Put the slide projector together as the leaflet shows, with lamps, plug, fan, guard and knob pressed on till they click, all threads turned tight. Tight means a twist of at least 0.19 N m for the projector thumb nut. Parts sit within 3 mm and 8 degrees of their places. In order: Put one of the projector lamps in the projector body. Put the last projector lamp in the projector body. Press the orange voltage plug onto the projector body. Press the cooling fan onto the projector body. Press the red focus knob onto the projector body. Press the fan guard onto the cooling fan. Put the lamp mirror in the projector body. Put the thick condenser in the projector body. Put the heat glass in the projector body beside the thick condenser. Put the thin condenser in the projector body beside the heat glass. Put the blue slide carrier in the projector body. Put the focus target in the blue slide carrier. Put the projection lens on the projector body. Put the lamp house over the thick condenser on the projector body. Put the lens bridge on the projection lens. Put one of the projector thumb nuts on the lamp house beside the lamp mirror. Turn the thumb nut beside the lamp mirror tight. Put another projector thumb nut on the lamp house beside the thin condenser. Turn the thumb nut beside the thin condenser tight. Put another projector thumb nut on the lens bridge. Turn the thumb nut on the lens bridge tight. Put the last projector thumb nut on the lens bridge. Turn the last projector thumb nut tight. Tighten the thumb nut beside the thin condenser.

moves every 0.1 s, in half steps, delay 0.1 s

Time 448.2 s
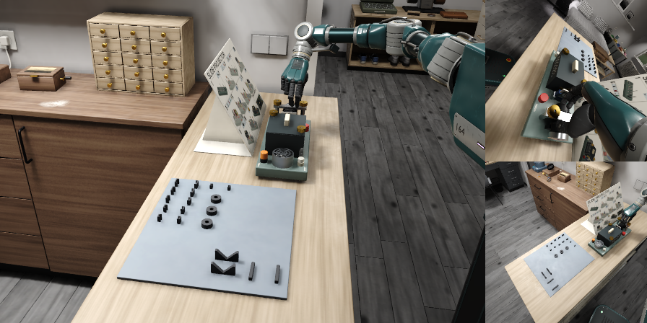C530 R556647604499600501461500408036t510519624i524569625m506570625r490540566l478539559e630588584

R559498482t506505500i500501500
R548498506t506509499
R527498531t501503500
R491500541
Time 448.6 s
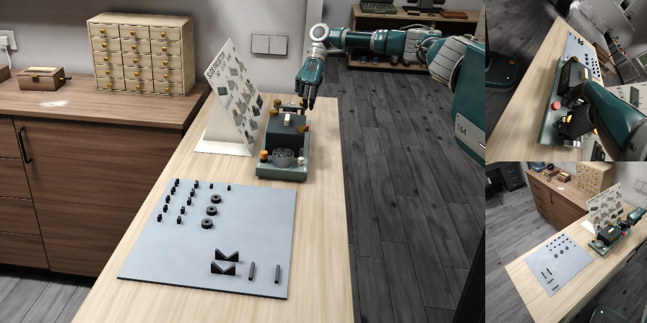C530 R565647605499600500461500408031t516524624i524570625m506570625r490540566l478539559e637591583

R462500536t499499500
R442498526
R435500519
R452500491m499491498
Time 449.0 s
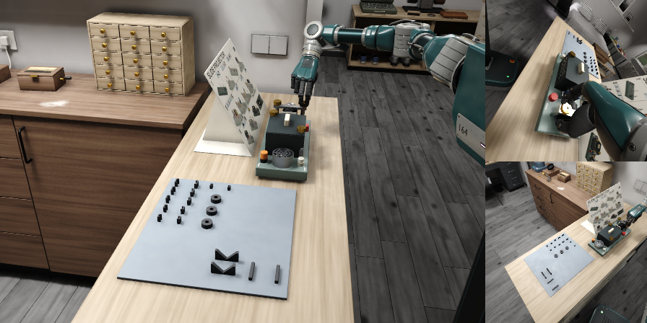C530 R555647611500600499461499408035t515523624i525576626m506571625r490540566l478539559e622585584

R479500461i499493499m500498500
R515496451i500498500m501500500
R541496456
R556498470i500501500m500501500
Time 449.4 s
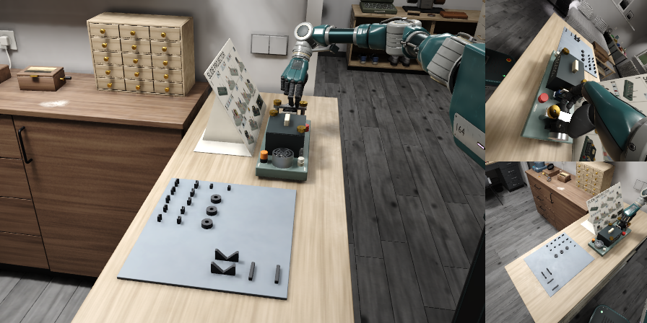C530 R555647604499600501461500408036t509519624i524570625m507570625r490540566l478539559e630588584

R562500482t507505500
R549498505t507509500
R526498532t502503500
R491500541
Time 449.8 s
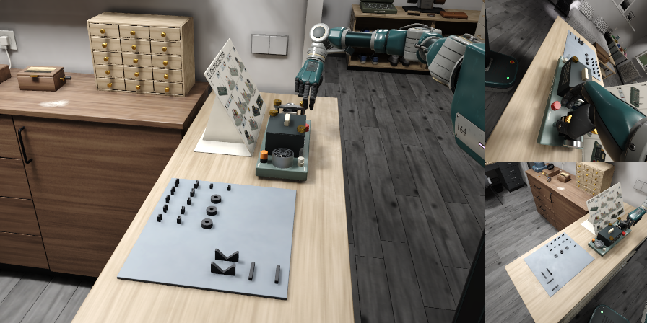C530 R565647605499600500461500408031t516524624i524570625m506570625r490540566l478539559e637591583

R462500536t499499500
R442498526
R436500521
R457500513m499492498
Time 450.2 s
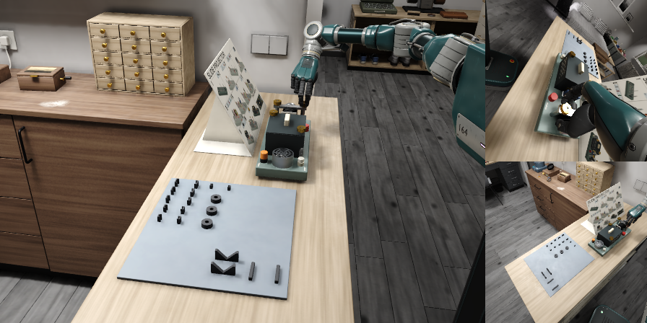C530 R555647611500600499461499408035t515523624i525576626m506571625r490540566l478539559e622585584

Ri498493499m500498500
R502496497i500498500m500500501
Rm500501501
Ri500501500m500501500
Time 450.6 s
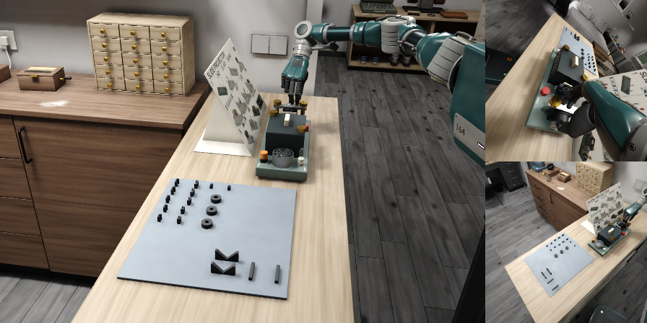C530 R553647612500600500461500408032t515523624i524570625m506570626r490540566l478539559e620584584

hold
hold
R504498495
R505498494
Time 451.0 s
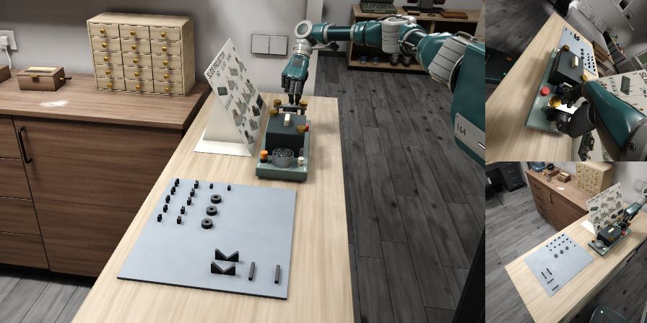C530 R553647612500600500461500408032t515523624i523571625m506570625r490540566l478539559e620584584

hold
hold
hold
R498500473
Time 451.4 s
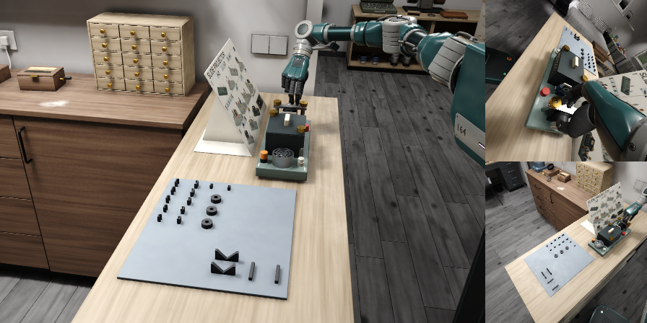C530 R553647612500600500461500408032t515523624i523571625m506570625r490540566l478539559e620584584

R496498452
R516498449
R539498459
R556498473
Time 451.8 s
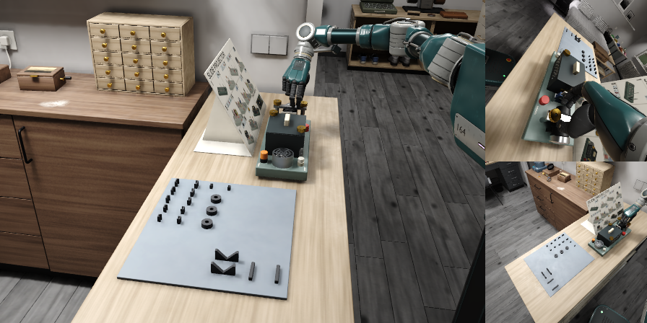C530 R556647603499600501461500408039t507516624i523571625m506571625r490540566l478539559e630588584

R563500483t508505500
R552498504t510510500
R527498531t503504500
R491500541t500501500
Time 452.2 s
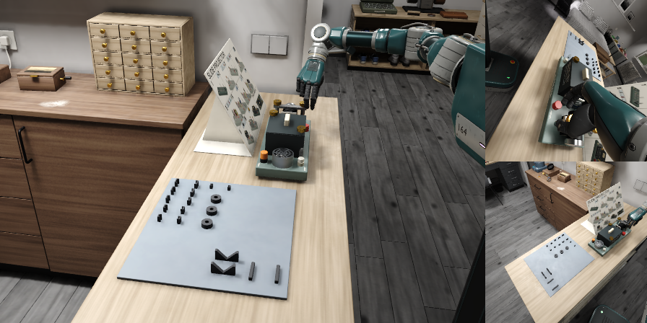C530 R565647605499600500461500408031t517524624i523571625m506571625r490540566l478539559e637590583

R461500538t498499500
R442498526
R438500515m498491498
R454500490m499492498
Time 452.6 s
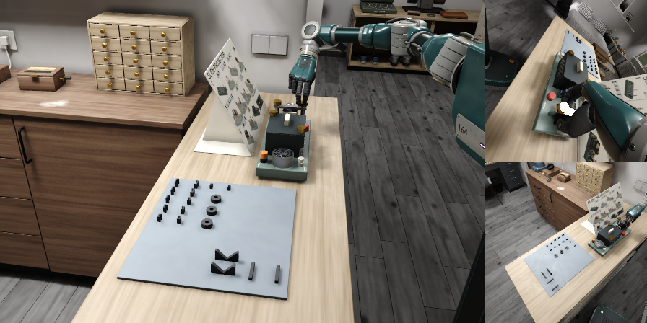C530 R554647611500600499461499408033t515524624i524573625m506571625r490540566l478539559e622585584

R481500463i499494500m500498500
R515496451i500498500m500501500e543522500
R541496456e560530498
R556498470i500501500
